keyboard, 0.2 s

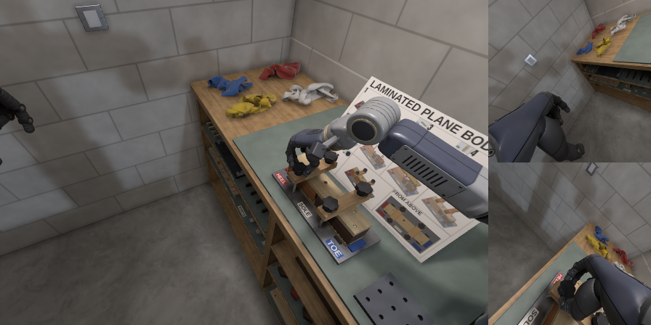R 146 448 417, 0 100 0, -60 0 80, 28, tips 16 22 124, 21 65 126, 5 65 125, -9 41 57, -21 40 52. L -382 249 288, 0 100 0, 0 0 -100, 44, tips 15 -6 124, 15 -87 125, 6 -44 74, -10 -40 66, -21 -39 59. Base. Head 0 46. Camera 591, 0 72 69, 100 0 0

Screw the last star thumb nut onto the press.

R> e13 x15 ring -1 1 -1 little 0 1 -1
